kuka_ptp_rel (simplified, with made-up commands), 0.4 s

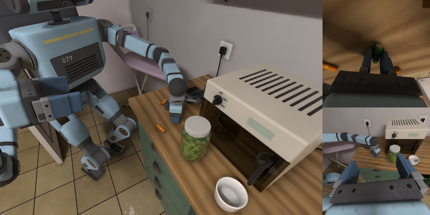R joints 45 35 4 104 -79 84 -33, 592 -350 342, 36 91 -18, 93 -35 9, 94. L joints 75 7 -76 65 -109 94 77, 701 4 18, 0 0 -100, 37 -93 0, 23. Torso joints 287. Camera 896 -491 525, -37 67 -64, 88 48 -1

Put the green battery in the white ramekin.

R: PTP_REL {A1 -0.87, A2 -0.66, A3 -4.49, A4 2.35, A5 -5.43, A6 -2.71, A7 3.15}
L: PTP_REL {A1 1.05, A2 2.01, A3 1.44, A4 3.06, A5 2.26, A6 1.15, A7 -3.45}
